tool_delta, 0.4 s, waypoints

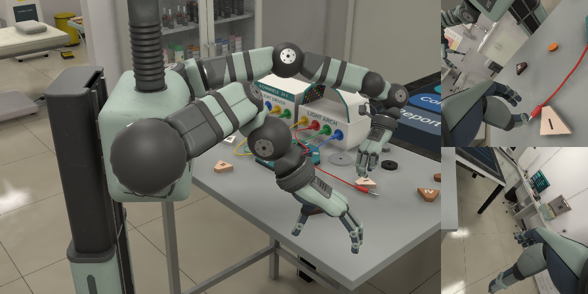R 163 518 688, 0 100 0, 95 0 -31, 81, tips 13 -10 103, 18 89 104, 3 90 105, -11 90 102. L 363 651 1139, 3 100 -1, 66 -1 75, 23, tips 13 -21 105, 20 -57 106, 6 -57 105, -8 -34 55. Base. Camera 718, -1 45 89, 100 3 0

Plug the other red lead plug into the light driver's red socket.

R500500500500500500500 L497496551501500501499t500500500i501500500m501500501r500500500 B500500500
